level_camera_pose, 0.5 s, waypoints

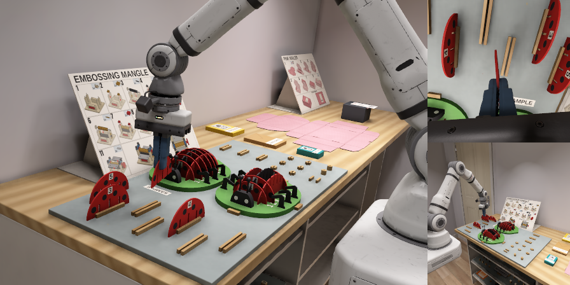R -85 334 940, -1 100 0, -96 -1 29, 2. Base. Camera 459, 3 28 96, 100 -10 0
R479584485499600500404499529002 B500500500

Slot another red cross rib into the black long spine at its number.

R508577502500600500403500474000
